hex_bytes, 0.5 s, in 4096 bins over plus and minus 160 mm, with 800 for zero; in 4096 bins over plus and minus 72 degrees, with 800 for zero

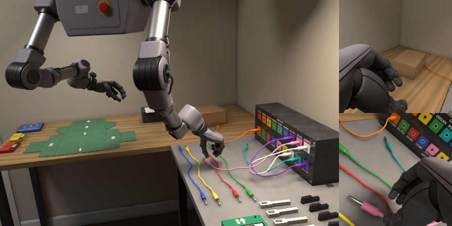R 141 540 1159, -1 100 9, 92 -2 38, 23, tips 15 28 124, 22 66 125, 5 66 125, -11 40 66, -27 37 59. L -255 344 1429, 65 75 -14, -42 21 -88, 22, tips 15 -28 124, 22 -65 125, 5 -66 125, -11 -40 66, -27 -38 59. Base. Camera 596, -2 29 96, 100 6 0

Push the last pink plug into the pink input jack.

8807F39BB8017FF7F1C43800800800800800800800800800800800800800800800800800800800800800C47800800800800800800800800800800800800800800800800800800
